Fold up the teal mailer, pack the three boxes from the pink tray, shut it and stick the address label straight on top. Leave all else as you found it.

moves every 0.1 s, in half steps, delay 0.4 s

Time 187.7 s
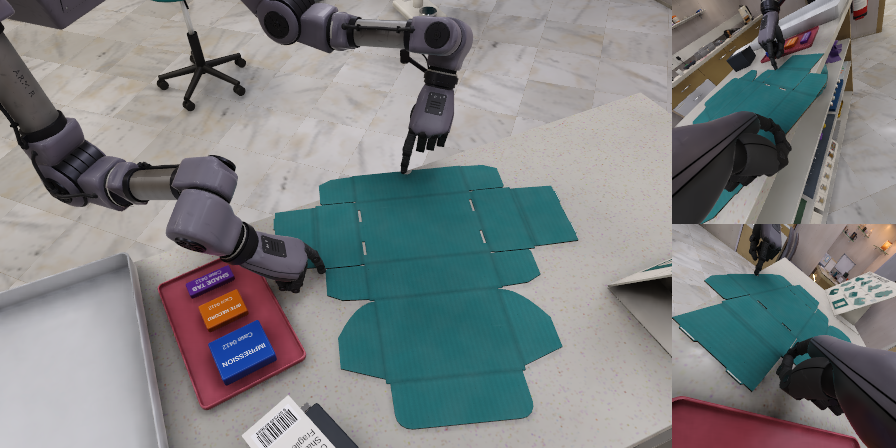C549 R470680370497600499597503523000t533578595i526609622m505541564r489537559l473536555e381645405 L530679452494599511531492595000t532422594i526392622m505460564r489463559l473464555e467623491

R525506469 L467514491503500498500i500497499
R524506472501500504500 L467514491502502499500i500497499
R524506474i500502499 L466514492
R527506475501502504500 L467512491
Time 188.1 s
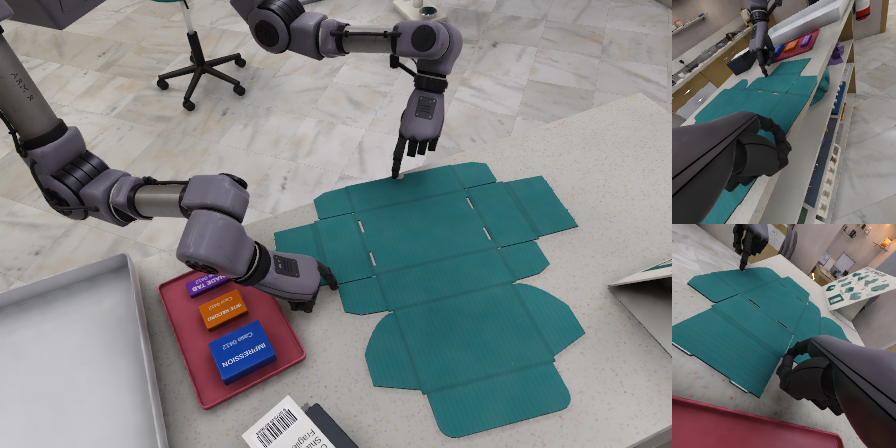C549 R474681363497600500597503522000t533578595i526610621m505541564r489537559l473536555e385643398 L525679450494599509530493595000t532422594i526391622m505460564r489463559l473464555e463626490

R526506478501502504500i500502500 L469512489503500498500
R527506479501500504500 L471510488
R528504481501500504500 L472510490502500499500i500501500
R531504482 L471510488
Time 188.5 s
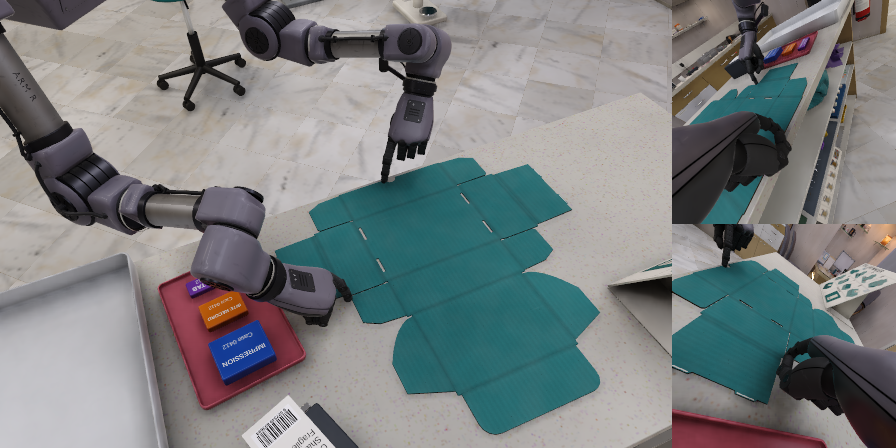C549 R481681357496600502597504523000t533578595i526610621m505541564r489537559l473536555e393640392 L519680447495600508530494595000t532422594i527388621m505460564r489463559l473464555e456630489

R532506483501502504500i500502499 L473510489i500502501
R522506490 L480510492503502498500
R509506496
Li500504501
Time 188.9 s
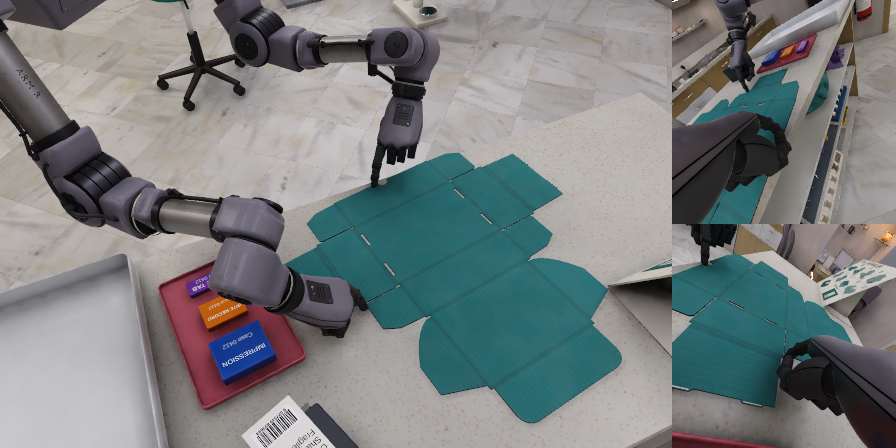C549 R486681353495600503597504523000t533578595i527611622m505541564r489537559l473536555e398637389 L515680445496600506530495595000t532422594i527387620m505460564r489463559l473464555e452632489

Ri500501499 Li500504501
Li500504502
L498500504
L501488504i500504502
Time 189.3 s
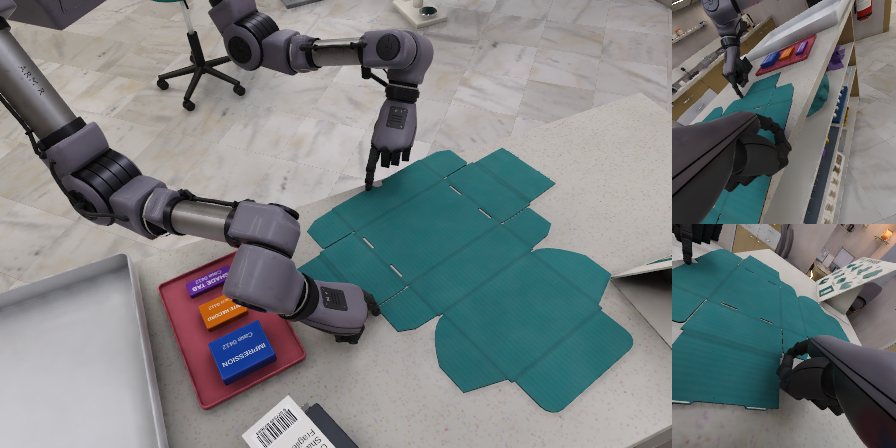C549 R490681351495600504597504523000t533578595i527611621m505541564r489537559l473536555e404634387 L513680443496600506530496595000t532422594i527387620m505460564r489463559l473464555e449633487

L511486509504500499500i500505502
L524490515i500502500
Ri500499501 L523500516i500499499
R501502504i500499501 L510508508
R498502504i500499501 L503514501i500498499
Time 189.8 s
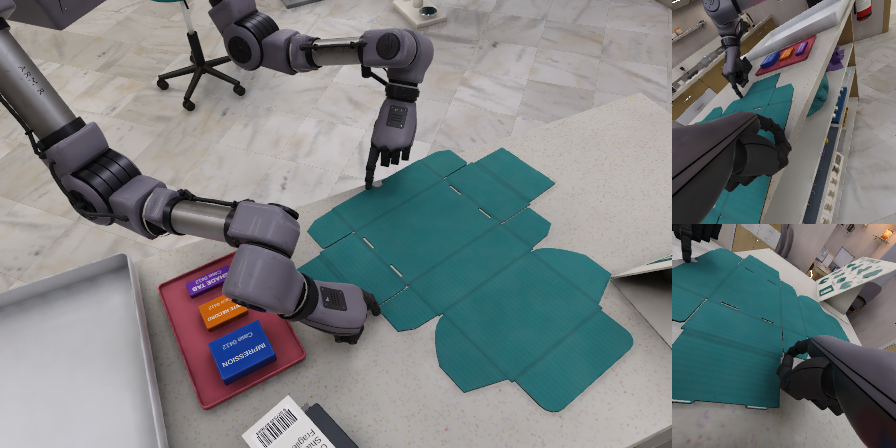C549 R490681351495600504597504522000t533578595i527613620m505541564r489537559l473536555e404634387 L513678444496600507530495595000t532422594i526391622m505460564r489463559l473464555e450633487

R496502505498500501500 L502514499i500499500
R499502506i500498501 L501508497
R500502507 L499504491
L495504489
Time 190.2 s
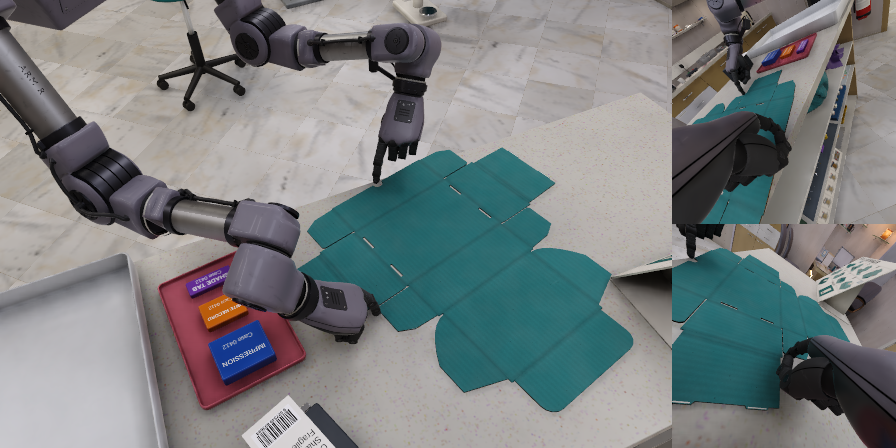C549 R490681351495600504597505522000t533578595i527612621m505541564r489537559l473536555e404634387 L516679446496600508530494595000t532422594i526391621m505460564r489463559l473464555e453632488

L488504493
L483506497i500497499
L480506499
R495504503 L478506500i501495498
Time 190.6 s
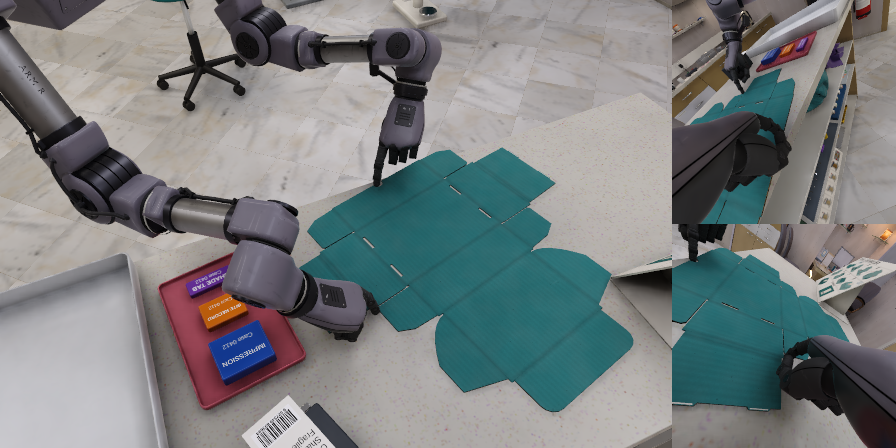C549 R490680352495600503597504522000t533578595i527611621m505541564r489537559l473536555e403635388 L516680445496600508530494595000t532422594i526391622m505460564r489463559l473464555e453631488

L478506500
R495504503502498503500 L483506499i501494498
Ri500500499
Li501494498
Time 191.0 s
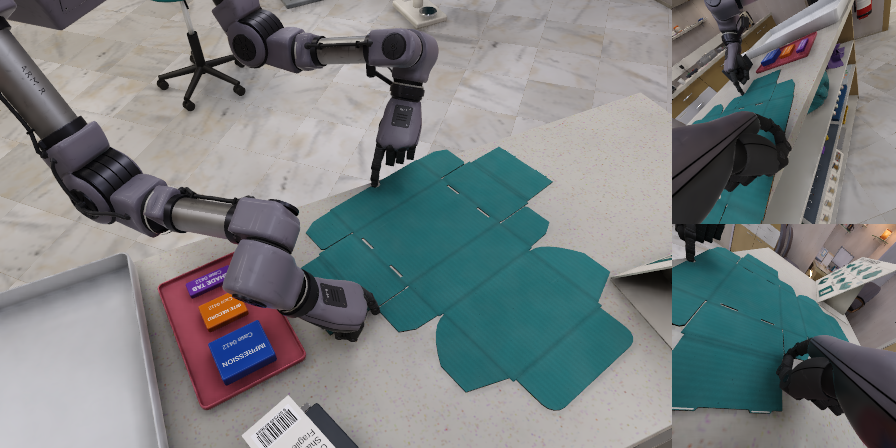C549 R490680352495600503598504522000t533578595i526610622m505541564r489537559l473536555e403635388 L514680444496600507530494595000t532422594i526393622m505460564r489463559l473464555e450633488

Ri500499500 Li501493497
R497502502 Li501493497
R498500501i500498501 L496504501i501492497
R501496497 L502498506500502500500
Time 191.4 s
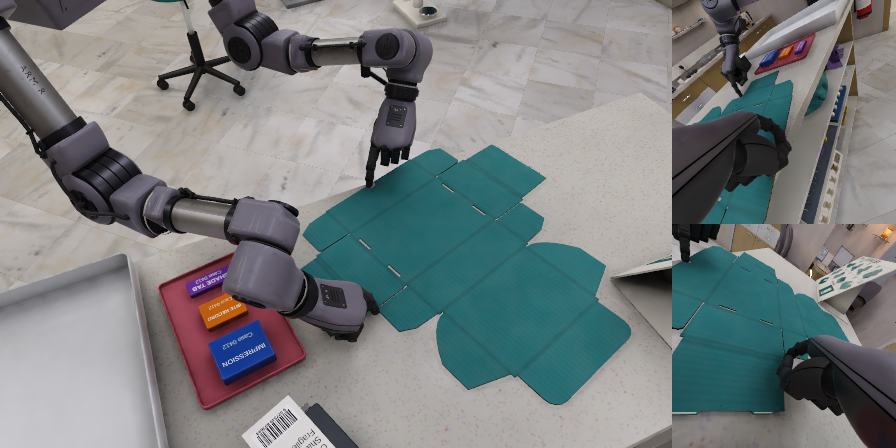C549 R490680352494600504597505522000t533578595i526610621m505541564r489537559l473536555e403635388 L512680444496600507530494595000t532422594i526393622m505460564r489463559l473464555e449633488

R501476494498500501500 L504478507
R501452494 L503452505
R488456508498484497500i500501500 L506458506502486503500i500502501
R471482524499462491500 L513482506501468509500i500505502
R457504536499452488500 L516500509502458513500
